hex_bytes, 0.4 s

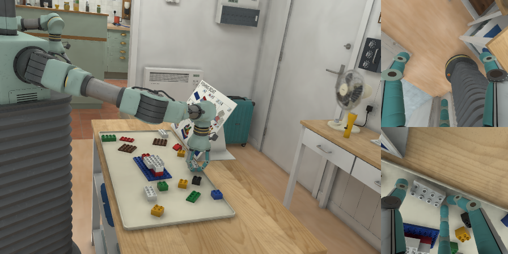R 94 620 1202, -1 100 0, 23 0 -97, 59, tips 0 -84 146, 12 7 147, -12 7 146. L -666 418 1756, 0 100 0, 100 0 7, 142, tips 0 82 147, 71 -41 147, -71 -41 147. Base. Camera 648, 4 35 94, 99 -12 0

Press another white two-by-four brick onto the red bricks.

800800800800800800AFD8008C58117CD7DF7FB82E7E7802800800800800800800000800800800800800800800800800800800800
